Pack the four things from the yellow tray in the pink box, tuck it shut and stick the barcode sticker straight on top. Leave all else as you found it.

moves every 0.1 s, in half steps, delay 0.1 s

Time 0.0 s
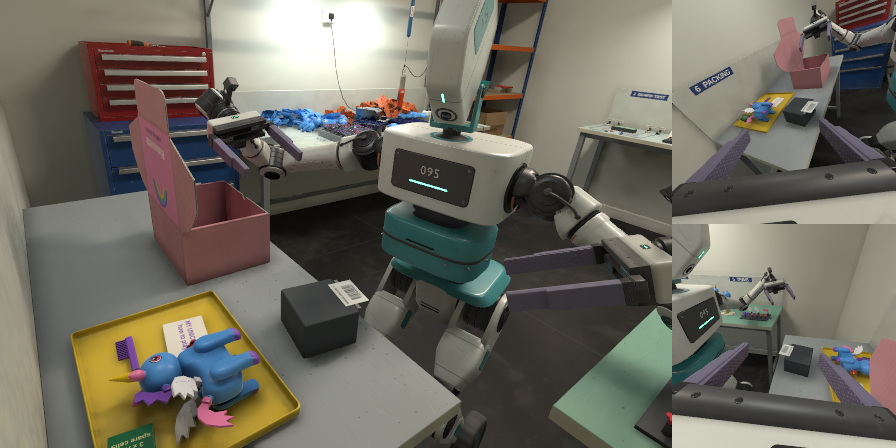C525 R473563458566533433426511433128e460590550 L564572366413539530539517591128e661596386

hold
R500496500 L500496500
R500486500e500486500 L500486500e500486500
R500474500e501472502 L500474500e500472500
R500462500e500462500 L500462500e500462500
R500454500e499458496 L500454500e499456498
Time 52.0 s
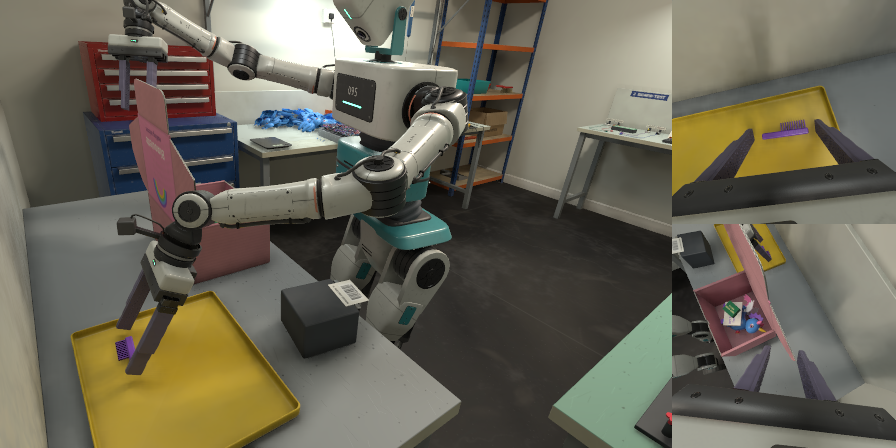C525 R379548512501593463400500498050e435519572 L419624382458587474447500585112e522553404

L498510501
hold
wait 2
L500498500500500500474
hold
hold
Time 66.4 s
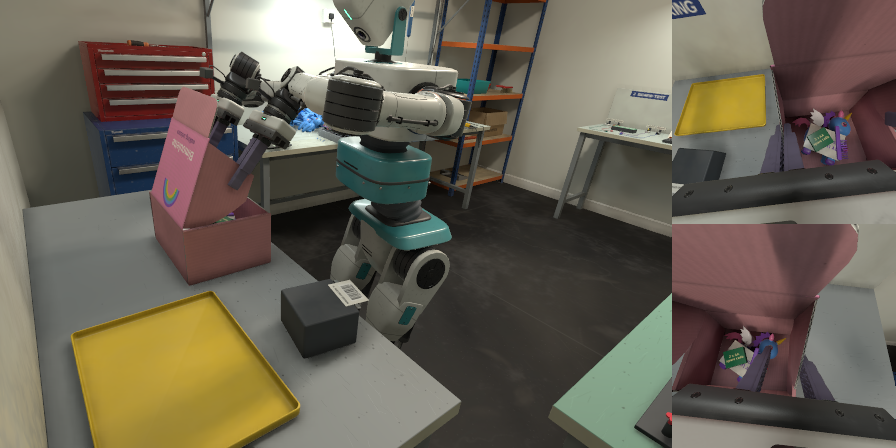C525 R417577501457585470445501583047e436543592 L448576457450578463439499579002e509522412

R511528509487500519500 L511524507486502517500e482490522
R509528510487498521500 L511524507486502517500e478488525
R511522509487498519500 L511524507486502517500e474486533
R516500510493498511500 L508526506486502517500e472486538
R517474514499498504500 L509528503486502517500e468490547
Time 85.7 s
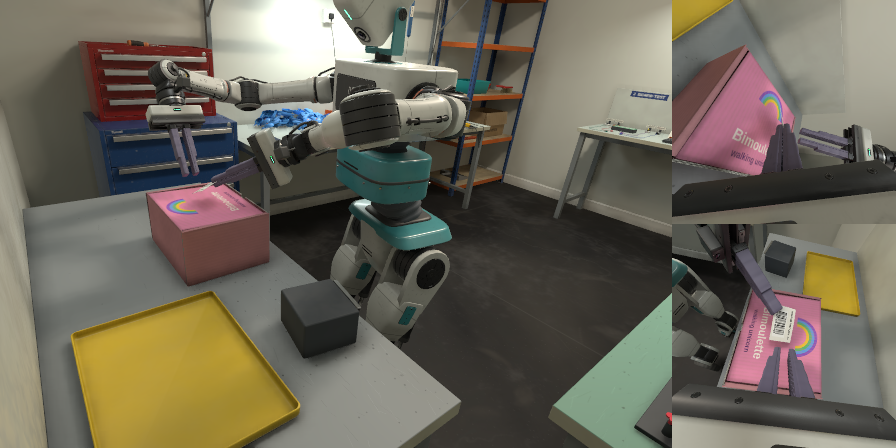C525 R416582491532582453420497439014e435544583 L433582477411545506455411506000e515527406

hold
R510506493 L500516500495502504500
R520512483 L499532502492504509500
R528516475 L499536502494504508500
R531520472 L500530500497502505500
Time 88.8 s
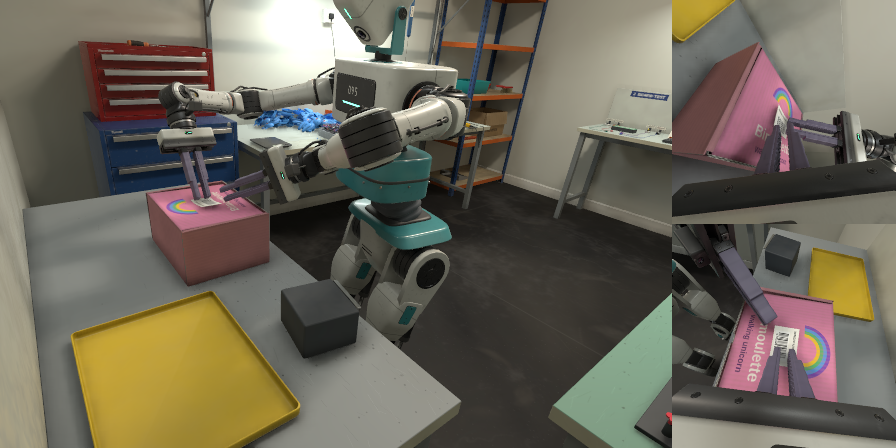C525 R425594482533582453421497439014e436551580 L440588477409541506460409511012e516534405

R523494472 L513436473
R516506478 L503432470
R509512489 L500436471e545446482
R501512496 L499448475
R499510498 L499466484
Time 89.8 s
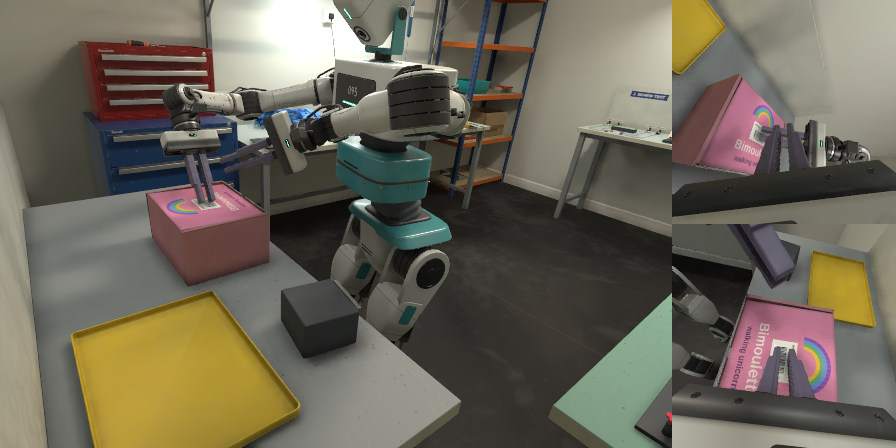C525 R429594477533582453421497439014e436551577 L442568468409541506460409511012e532519397

R521494473
R515506479 L500500500
R507514489
R503514497
R500508500
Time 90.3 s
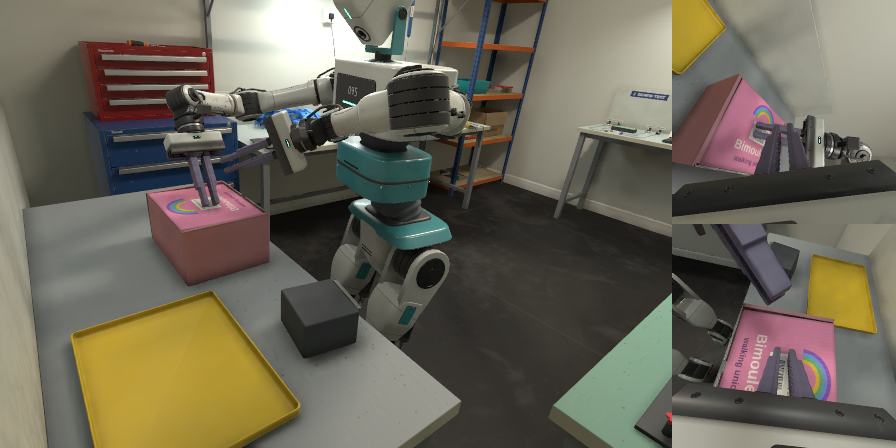C525 R433594472533582453421497439014e436551573 L442568468409541506460409511012e532519397

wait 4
L498502499
hold
hold
hold
R500490500500500500540 L500500500500500500540
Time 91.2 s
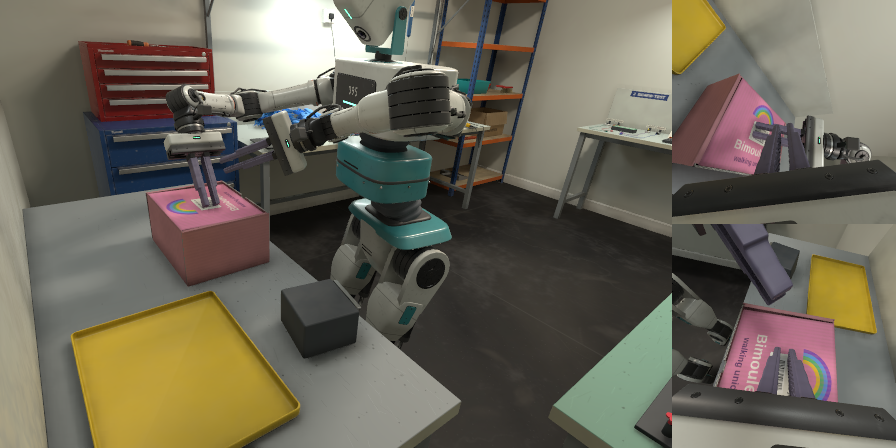C525 R433594472533582453421496439014e436551573 L442568468409541506460409511012e532519397

R495472506500500500540 L500500500500500500540
R480454525500500500540 L500500500500500500540
R464448548500500500540 L500500500500500500540
R453450564500500500540 L500500500500500500536
R448454570500500500523
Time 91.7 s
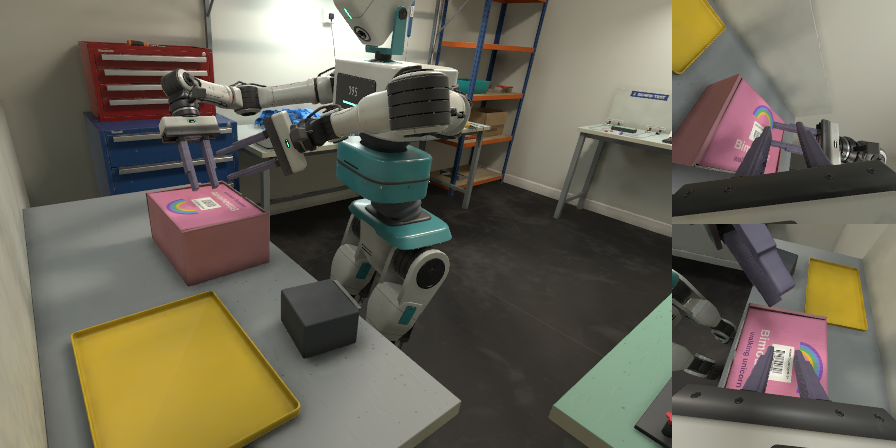C525 R427584479533582453421496439048e435547577 L442568468409540506460409511052e532519397

R449456572
R450458569
R459466556
R470474540
R482486524
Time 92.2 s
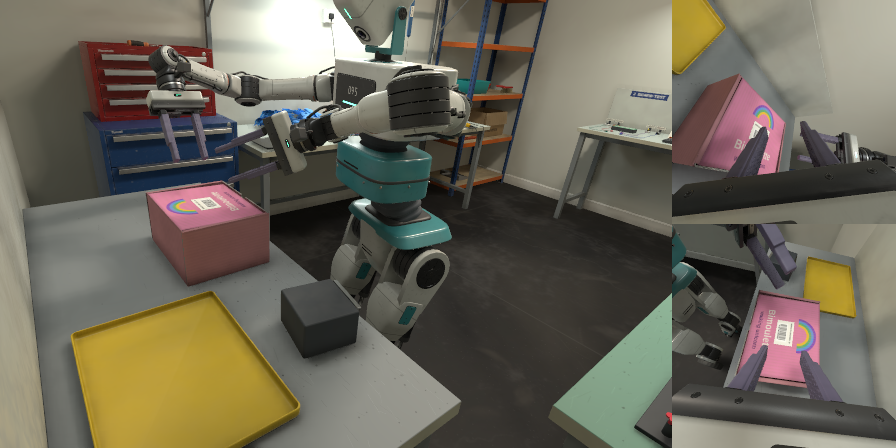C525 R415574496533582452421496439060e435541586 L442568468409540507460409511060e532519397

R491494511
hold
hold
hold
hold
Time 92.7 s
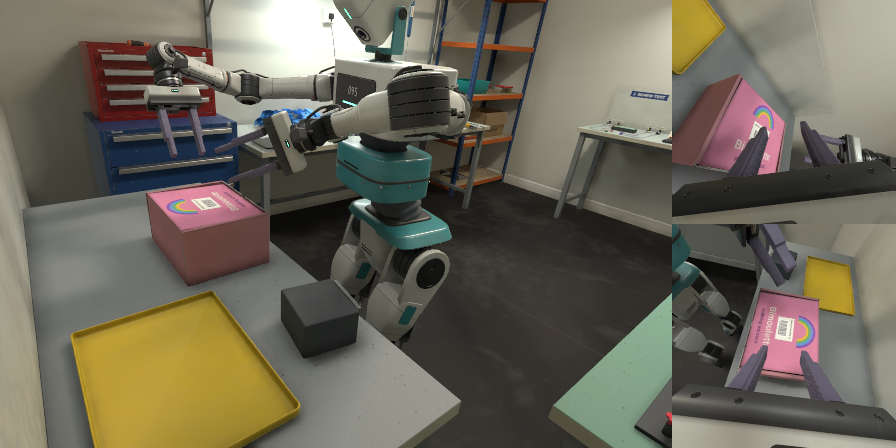C525 R413572499533582453421496439060e435540587 L442568468409541506460409511060e532519397

R500500500
hold
hold
hold
hold
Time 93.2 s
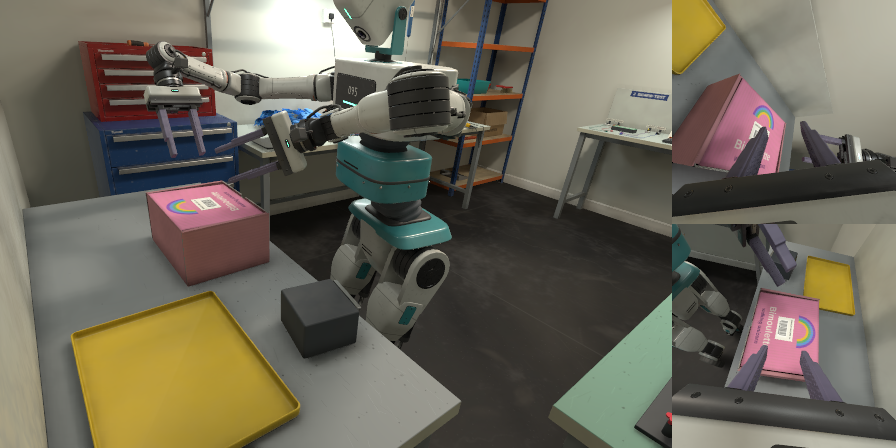C525 R413572499533582453421496439060e435540587 L442568468409540506460409511060e532519397

done
